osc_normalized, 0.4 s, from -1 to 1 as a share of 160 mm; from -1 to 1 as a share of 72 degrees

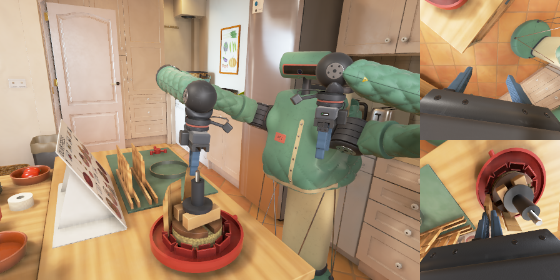R 762 113 187, 8 -3 -100, 36 93 0, 6. L 493 342 260, 0 0 -100, -94 -34 0, 76. Base. Camera 1150 674 476, -60 -75 -28, -79 62 2

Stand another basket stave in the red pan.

[-0.001, 0.006, -0.009, 0.000, 0.000, 0.000, 1.00, 0.000, -0.002, 0.001, 0.000, 0.000, 0.000, -0.38, 0.000, 0.000, 0.000]
